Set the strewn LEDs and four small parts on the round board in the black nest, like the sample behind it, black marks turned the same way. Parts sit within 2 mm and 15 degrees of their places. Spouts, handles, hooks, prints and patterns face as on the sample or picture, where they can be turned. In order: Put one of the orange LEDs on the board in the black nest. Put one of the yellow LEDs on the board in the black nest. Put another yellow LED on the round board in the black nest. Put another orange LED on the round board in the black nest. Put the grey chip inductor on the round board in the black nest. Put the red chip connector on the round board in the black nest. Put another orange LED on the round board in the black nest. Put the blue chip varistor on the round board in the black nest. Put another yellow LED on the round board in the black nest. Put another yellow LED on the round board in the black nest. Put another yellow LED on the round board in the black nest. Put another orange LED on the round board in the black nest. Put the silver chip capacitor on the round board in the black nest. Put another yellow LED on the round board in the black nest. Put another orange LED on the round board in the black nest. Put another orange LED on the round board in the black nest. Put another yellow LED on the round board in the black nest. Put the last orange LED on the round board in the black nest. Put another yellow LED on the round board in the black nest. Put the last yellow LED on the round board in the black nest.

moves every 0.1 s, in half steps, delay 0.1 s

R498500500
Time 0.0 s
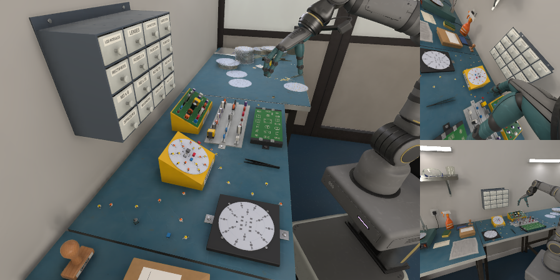C535 R553555410500600500402500481080t513490603i518589604m503590605e647535395

Rm500499500
Ri498500500m500484499
Ri496500500m500463488
Ri496500500m501452468
Ri497500500m502463463
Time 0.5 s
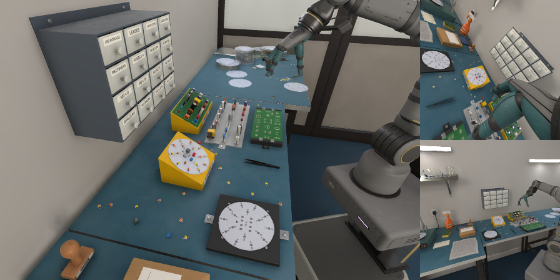C535 R553555411500600500402500481069t513490603i515589604m504554594e647535395

Rm501483472
hold
Rm500498494
Rm500500496
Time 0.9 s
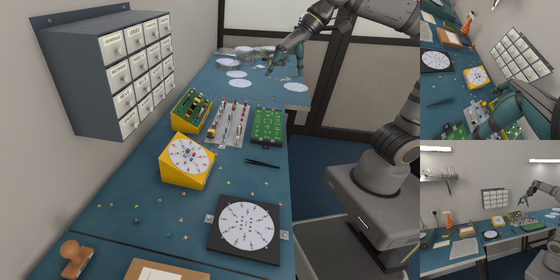C535 R553555411500600500402500481060t513489603i513589604m505536566e647535395

R498494500
R498480500e500482500
R498462500e500464500
R500450500e502448500
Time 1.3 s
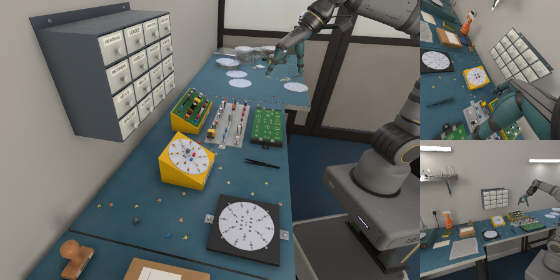C535 R553552410500600500402500481061t513489603i513589604m505537563e647533395

R500450500e502446500
R500462500e502458500
R498480500
hold
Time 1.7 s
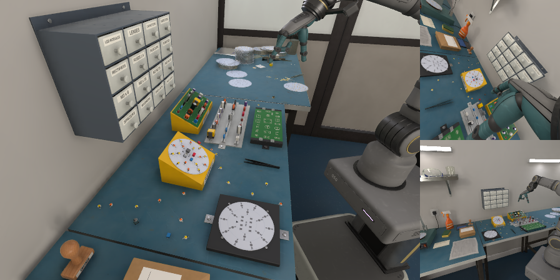C535 R553545410500600500402500481061t513489603i513589604m505537563e647525395

hold
hold
B503501497
B511504486
B525508470
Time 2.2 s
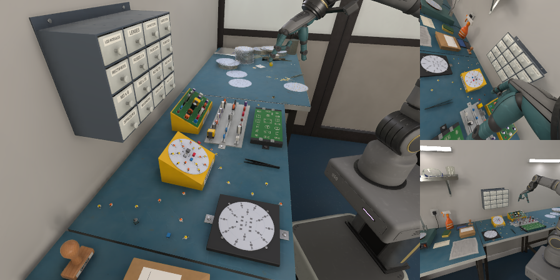C535 R553545411500600500402500481061t513489603i513589604m505537563e646525394

B539512453
B551515440
B559517430
B564517425
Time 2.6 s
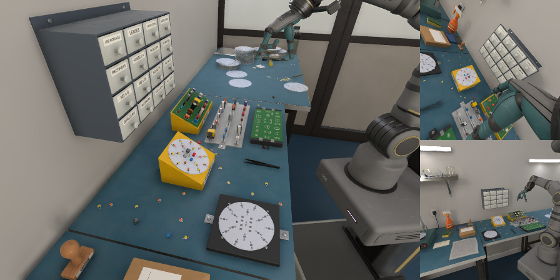C535 R541545417500600500400500495061t513489603i513589604m505537563e629525387

B564517424
B559516429
B551515438
B540512451
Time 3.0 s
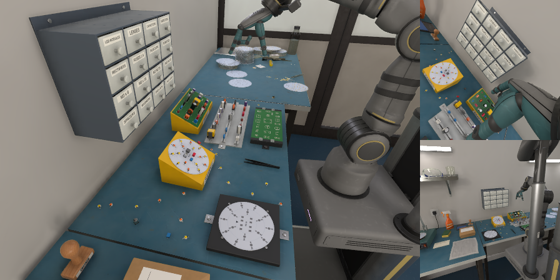C535 R525545429500600500401500515061t513489603i513589604m505537563e606525382

B527508468
B512504485
hold
hold
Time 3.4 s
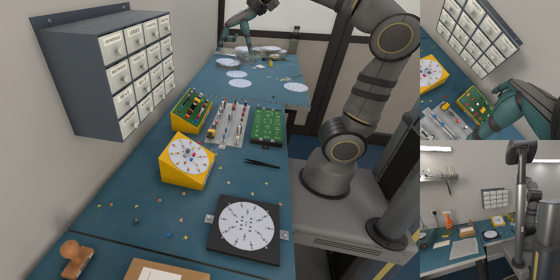C535 R519545434500600500403500523061t513489603i513589604m505537563e599525382

hold
hold
R487506492500506500500t500503501i500498501
R474514482500512500500t500508501i499492501
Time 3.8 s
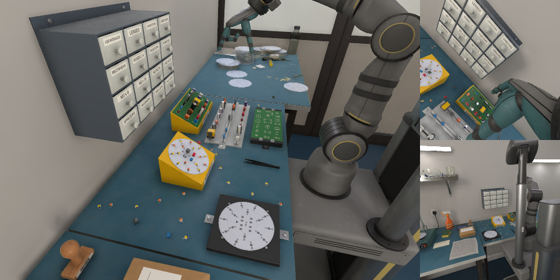C535 R520545434500600500403500522060t513489603i513589604m505537563e600525382

R455526467500520500500t500510498i499489497
R440536450500528500500t500512493i500488492
R430544430500534500500t500512488i500492489
R428548411500536500500t500510488i501492488
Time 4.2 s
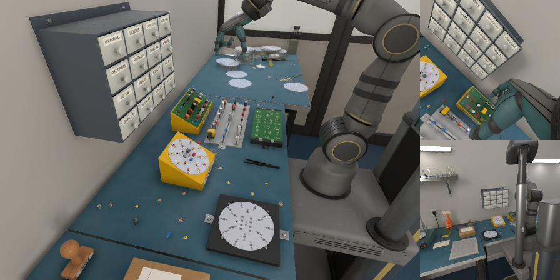C535 R512549428500600500406500534040t513502601i513574601m505537563e600525380

R436550395500536500500t501511492i501491493
R449550386500538500500t501510496i501490496
R466550378500538500500t501509499i501491499
R477550377500538503500t500504500i500495500
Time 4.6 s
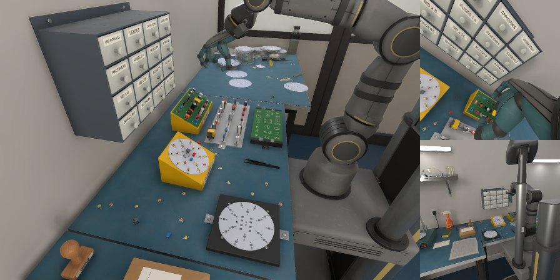C535 R502558411501600500415501553022t514515591i514564592m505537563e599525377

R488554374500538503500t500501500i501495500
R495556376498538501500
R497560377498538501500t500501500i500497500
R500562380497540500500t500503500
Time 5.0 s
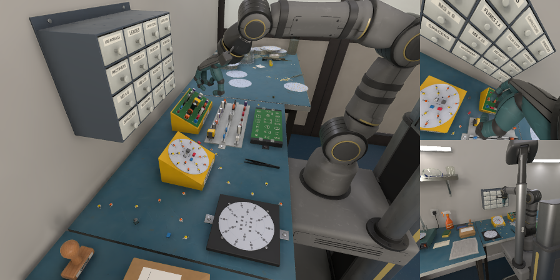C535 R500567390500600501429500570017t514518591i515558592m505537563e598525375

R501568382500542500500t501504500
R499570383500544500500t500501499i500497499m500500499
R497574387500544500500t500501500i500499500
R497574390498544501500t500500499i500498499
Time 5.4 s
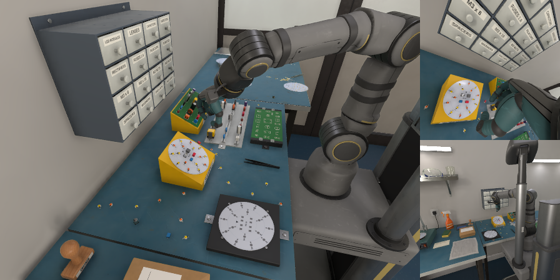C535 R500578370500600501448499585013t514521591i514556591m505537562e588525375

R497568407498538501500t500501500i500501500m500500501
R496556425498532501500t500501500
R497542452498520501500
R500532473497512500500
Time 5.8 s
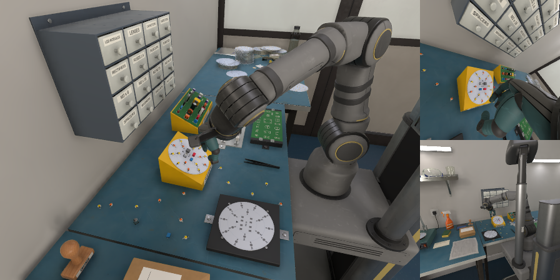C535 R500589354500600501467499594012t514522590i514557591m505536563e572528375

R500520490
hold
hold
R500500503500500500500
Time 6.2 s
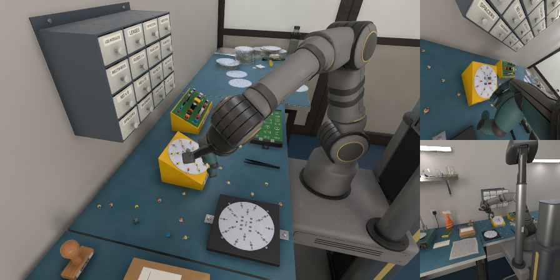C535 R500593351500600500470500596012t514522591i514557591m505536563e570528375

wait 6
R500498503
hold
hold
R484504502500496500500
R466510501500490500500
R437518500500482500500
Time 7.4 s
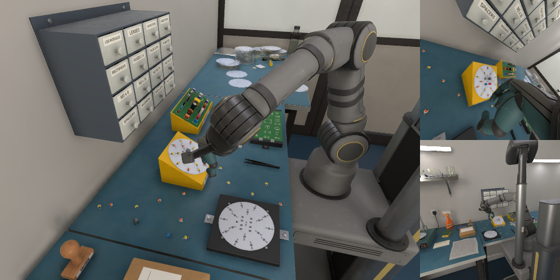C535 R498593352500600500469500595012t514522591i514557591m505536563e569529375

R415524497500476500500
R394532495500468500500
R378538494500464500500
R370544493498460501500
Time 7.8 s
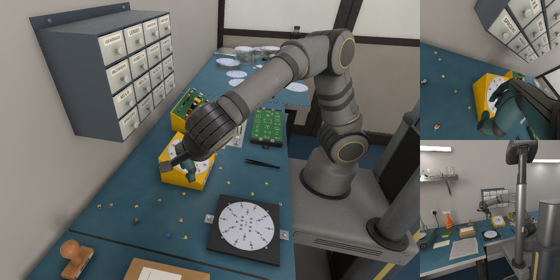C535 R482598351501600500454500589012t514522591i514557591m505536563e557534375

R367548493498460501500
R367552493498460501500
R370556493500462503500
R371558495500462503500
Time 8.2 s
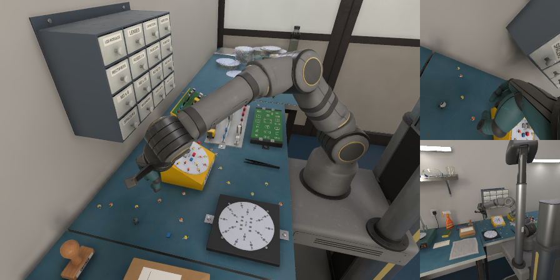C535 R460606349501600500435501576012t514522591i514557591m505536563e543546373

R375560494500462503500
R390554497500466503500
R414548499500474503500
R444534505500484503500
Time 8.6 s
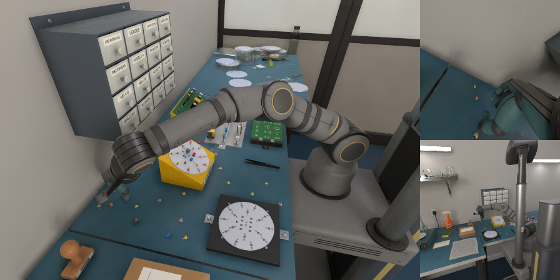C535 R441616349501600500422501562012t514522591i514557591m505536563e533562370

R467526510
R484516509498496501500
R493508508
hold
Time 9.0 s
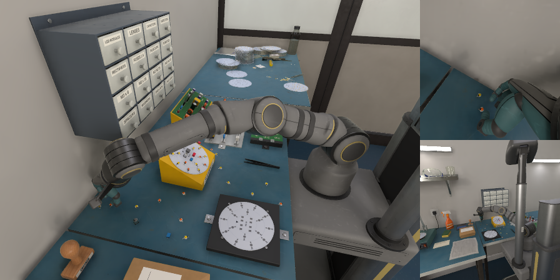C535 R437620350500600500419500559012t514522591i514557591m505536563e531567369

hold
hold
R500506500500508500500t500503500i500498500
R499514498500514500500t500505500i500495500
R499520498500514500500
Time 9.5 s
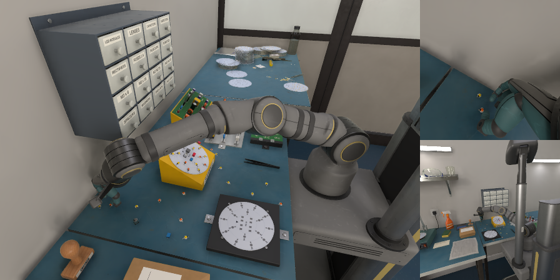C535 R437620350500600500420500561010t514523591i514556591m505536563e531568368

R500516500i501495500
R501510502i501495500
Rt500501500i500495500
Rt500502500i500495500
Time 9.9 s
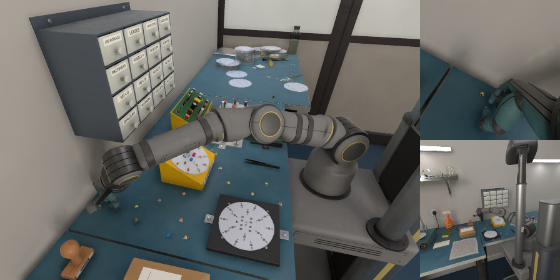C535 R437623349500600500424500564003t514527591i515550592m505536563e530570367

Ri500495500
Rt501503500i501495500
Rt501504500i501495500
Rt500504500
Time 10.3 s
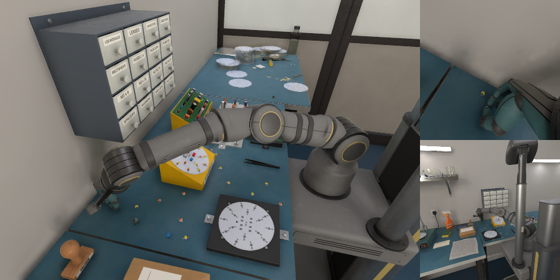C535 R437623349500600500424500564000t515529591i516545592m505536563e530570367

Rt500501499i500498499m500500499
Rt500502498i500498498m500500498
R500498500m500500497
R501490502
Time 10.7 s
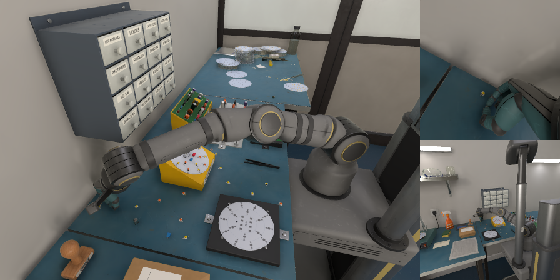C535 R437623349500600500424500564000t515529591i516545592m505536561e530570367

R503480500m500500498
R513472498
R530470490
R558474481500498500500e527424530
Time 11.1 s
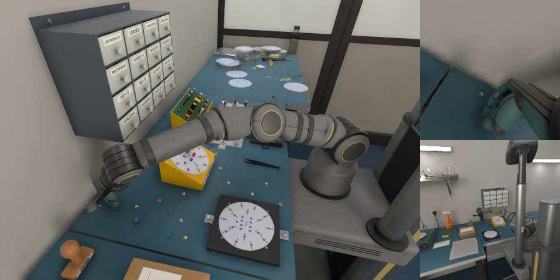C535 R438620349500600500423500564000t514529591i516545592m505537559e531567367

R585478473e541408534
R609482465500496500500e555400533
R626482461500496500500
R633484457500494500500m500500499
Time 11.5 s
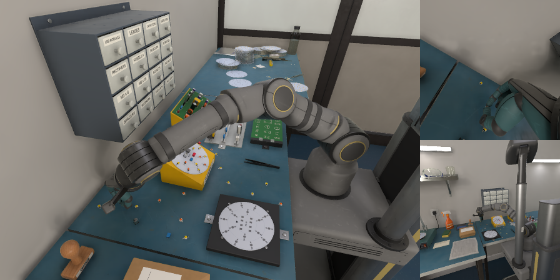C535 R451617344500600500422500563000t514529591i516545592m505537559e539551373

R638484456
R636486458500496497500
R636488455500496497500
R635492456500494497500
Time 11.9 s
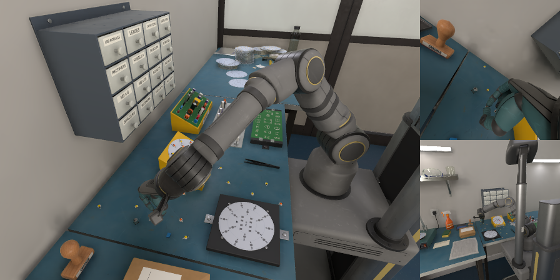C535 R474614337499600500421499561000t514529591i516545592m505537558e552538373

R636494455
R636496455499494498500e566464495
R635498453
R635500456500496497500
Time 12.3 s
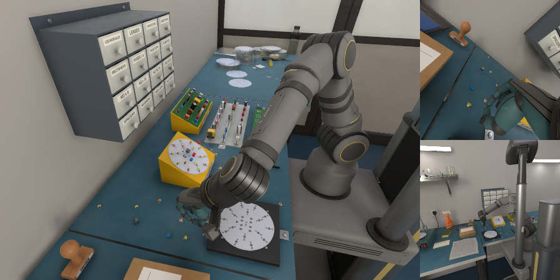C535 R497613329499600500419499558000t514529591i516545592m505537558e564531372

R632500456502496499500
R616502461502496499500
R593504470499496498500
R558510487
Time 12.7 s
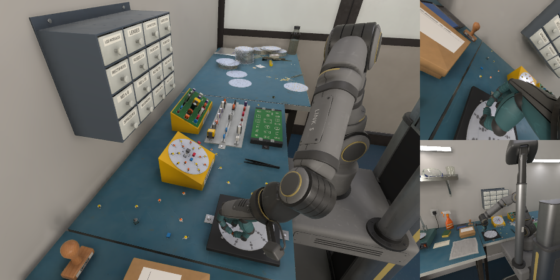C535 R518614322499600501417499556000t514529591i516545592m505537558e573528370

R530512500499498498500
R509512506
R502508506
hold
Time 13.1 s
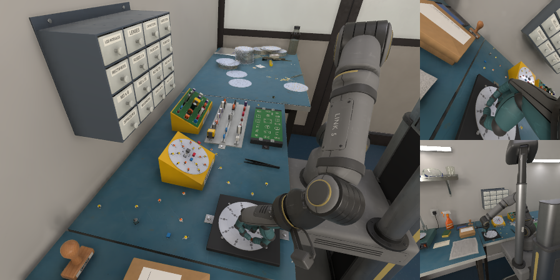C535 R523616321500600500417500555000t514529591i516545592m505537558e574528370

hold
hold
R498506501500504500500
R499514498500506500500
R499518498
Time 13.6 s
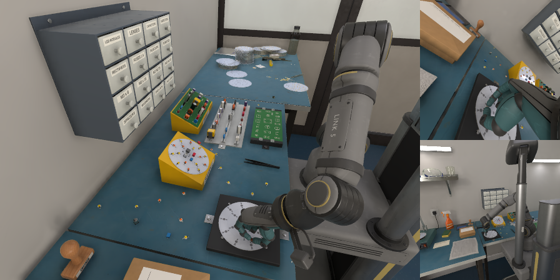C535 R523617321500600500417500556000t514529591i516545592m505537558e573528370

R499516498
hold
hold
hold
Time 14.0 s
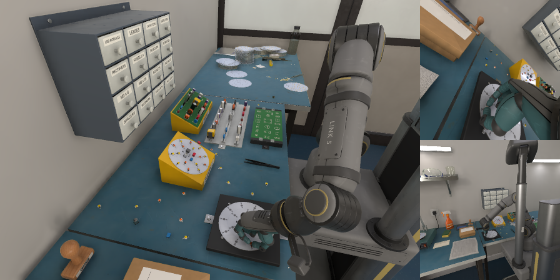C535 R523619321500600500418500557000t514529591i516545592m505537558e571529369

hold
Rt500501499i500499499
Rt500501500i500499500
Rt500499500i500501500
Rt500498500i500502500
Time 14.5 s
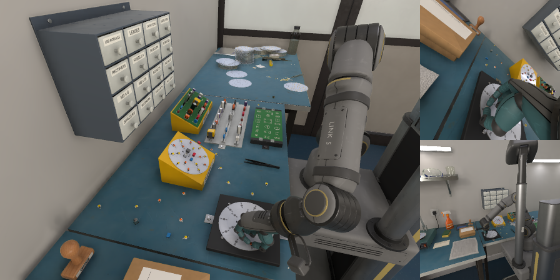C535 R523619321500600500418500557000t514529591i516545592m505537558e571529369

Rt500497500i500503500
Rt500493501i499510500m500500502
Rt500493501i499511500
Rt500496500m500500503
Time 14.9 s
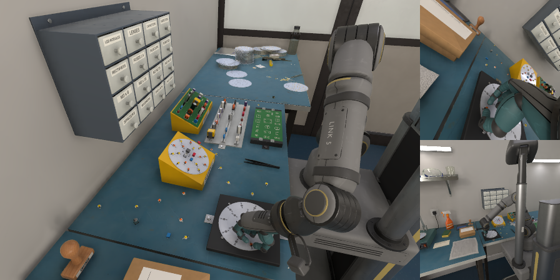C535 R523619321500600500418500557009t514523591i515553592m505536560e571529369

Rt500499499
Ri499501500m500500502
R500496503
R500488503
R494480505
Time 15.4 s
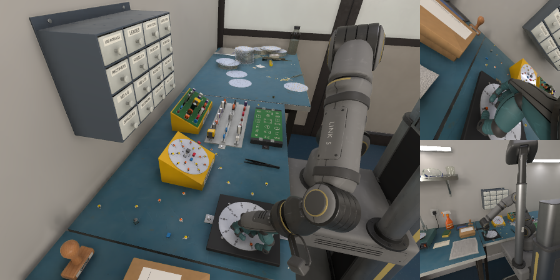C535 R523619321500600500418500557012t514522590i514557592m505536562e571529369

R481474512500502500500
R458476524500504500500
R433478538500506500500
R410482550499508498500
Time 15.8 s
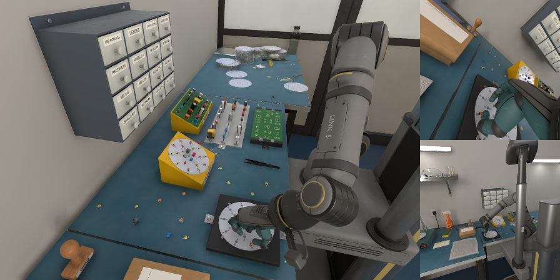C535 R520615323500600500419500558012t514522590i514557592m505536562e573528370

R393484561500510500500
R382486566500512500500
R376486568500512500500
R376488568500512500500e440524520
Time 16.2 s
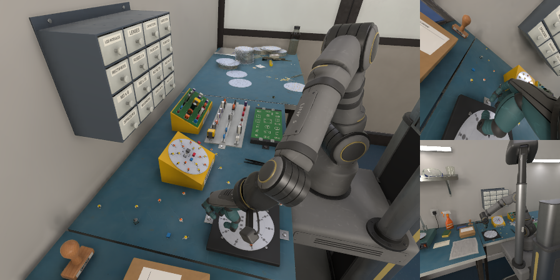C535 R502613332501600500422500563012t514522590i514557592m505536562e567530373

R376492568498510501500
R377496570500512503500
R376498568500510503500
R376500568501512502500
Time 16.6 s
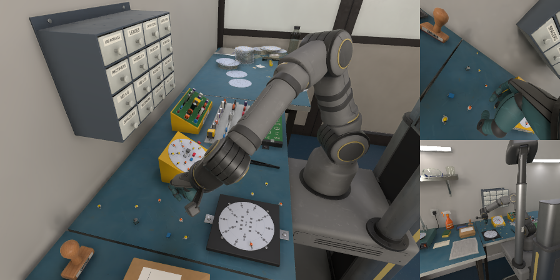C535 R481611344501600500427501568012t514522590i514557592m505536562e556535376

R376504568500510500500
R387506563500510500500
R405506554500508503500
R430508537500506503500
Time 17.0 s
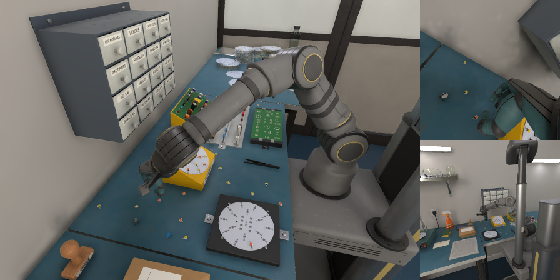C535 R463612354501600500431501572012t514522590i514557592m505536562e547542377

R455512524500504503500
R477512512
R492510506
hold
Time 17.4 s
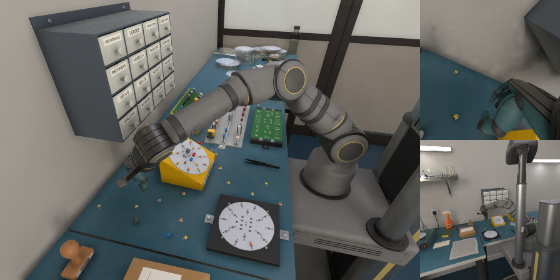C535 R454614359501600500433500574012t514522590i514557592m505536562e541549377

R500502500
hold
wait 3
R501496494500496500500t499494500i499505499
R501492484500490500500t499489500i499511499
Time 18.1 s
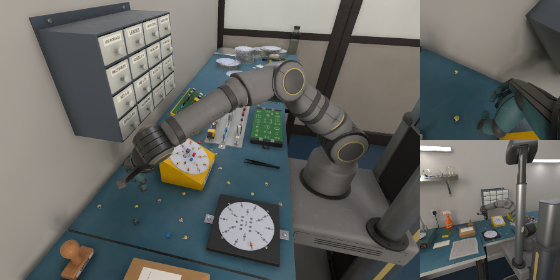C535 R453615359500600500433500574012t514522590i514557592m505536562e541549376

R498486467500482500500t499487504i499515504e499502498
R488482451500476500500t499484509i499517511e492510493
R467482437500474500500t499485513i499514513
R447486430500472500500t500489510
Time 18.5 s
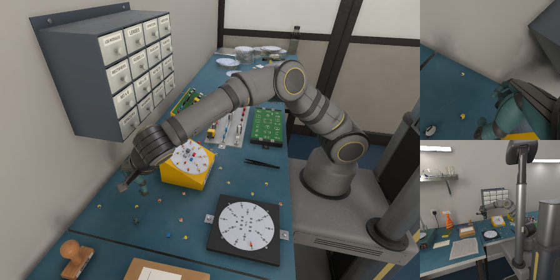C535 R452613353500600500426500567037t513506597i512576600m505536562e540550375

R439492433500476500500i501503503
R445500447500480500500t500499501i501500501
R461506464498488501500t500499500
R476512478498492501500
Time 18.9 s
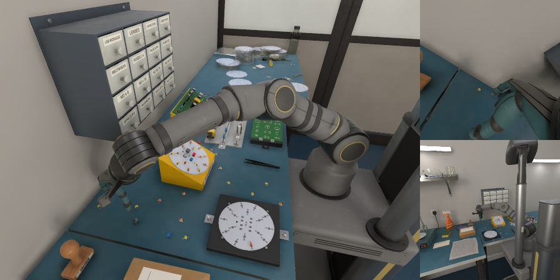C535 R443611342501600501417500556048t513498605i513582605m505536562e534561368

R487510490
hold
hold
hold
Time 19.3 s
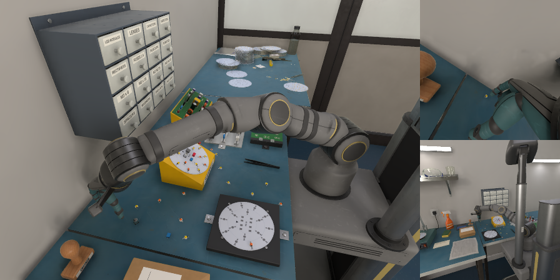C535 R441613340500600500416500554049t513497604i513581605m505536562e533564366

R500500503
R498502504
R493508508
R488512511
R483518518
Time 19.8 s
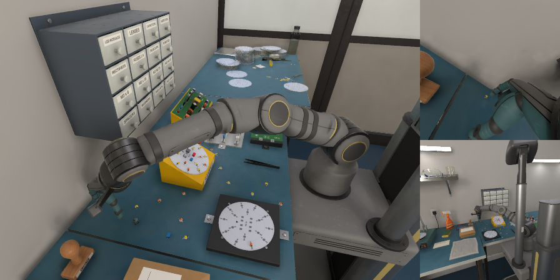C535 R440614341500600500416500554049t513497604i513581605m505536562e532565366

R480522520
R483524518
R490522513
R496516505
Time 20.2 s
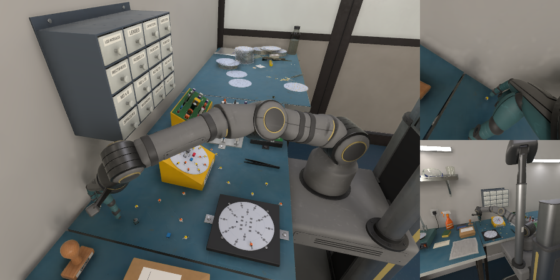C535 R437618343500600500416500554049t513497604i513581605m505536562e531568366

hold
hold
R503500500
R506500498
